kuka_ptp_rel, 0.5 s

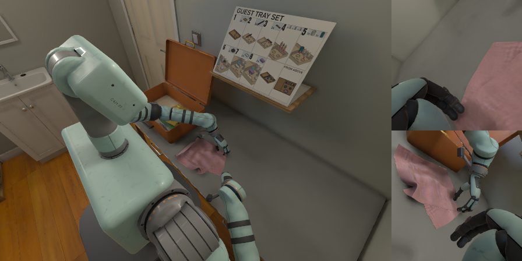R joints 6 41 -40 133 44 -73 34, 304 -100 87, 8 7 -99, 70 71 11, 40, tips 13 13 104, 18 66 105, 4 66 105. L joints 45 34 -59 74 99 -56 -35, 468 78 13, 0 -2 -100, -17 99 -2, 31, tips 11 -17 104, 18 -61 105, 3 -61 105. Torso joints 328. Base. Camera 3 -339 836, 41 56 -72, 76 -64 -7

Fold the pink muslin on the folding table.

R: PTP_REL {A1 0.10, A2 -0.01, A3 0.02, A4 -0.12, A5 0.11, A6 0.02, A7 -0.03}
R: GRIP(40.5)
L: PTP_REL {A1 0.07, A2 -0.24, A3 0.07, A4 -0.52, A5 0.21, A6 -0.07, A7 -0.36}
L: GRIP(14.9)
L: SET_thumb({thumb_x 1.9, thumb_y -14.7, thumb_z -3.6})
L: SET_index({index_x -0.5, index_y 9.4, index_z -2.5})
L: SET_middle({middle_x 0.1, middle_y 6.1, middle_z -1.7})
